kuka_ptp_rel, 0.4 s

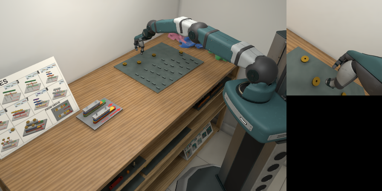R joints 69 81 32 30 0, 363 -737 90, 0 0 -100, 36 -93 0, 23, tips 15 20 124, 15 73 126, 6 44 74. Torso joints 720. Base. Camera 715 676 924, -21 -74 -64, -97 24 3

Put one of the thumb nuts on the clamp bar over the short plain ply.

PTP_REL {A1 -0.72, A2 -1.60, A3 8.53, A4 -6.85, A5 0.08}
GRIP(22.8)
